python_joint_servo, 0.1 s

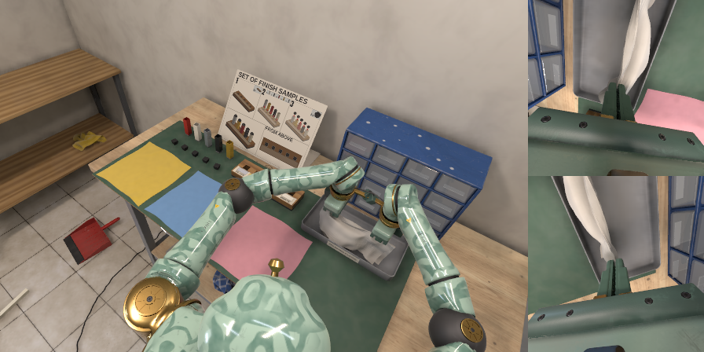R joints 104 5 -81 55 -138 114 102, 638 -42 120, 18 0 -98, 98 -1 18, 2. L joints 104 16 -81 66 -137 114 101, 636 102 120, 19 -1 -98, -98 0 -19, 2. Torso joints 273. Base. Camera 9 -47 884, 57 39 -72, 61 -79 5
right.servo_j([1.818, 0.092, -1.415, 0.967, -2.400, 1.987, 1.785])
right.gripper.move(0.002)
left.servo_j([1.807, 0.283, -1.411, 1.148, -2.387, 1.986, 1.765])
left.gripper.move(0.002)
torso.move(0.273)
base.move(0.000, 0.000, 0.000)

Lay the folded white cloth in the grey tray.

right.servo_j([1.784, 0.077, -1.410, 0.935, -2.431, 1.908, 1.806])
left.servo_j([1.768, 0.272, -1.399, 1.123, -2.418, 1.906, 1.789])
left.gripper.move(0.000)
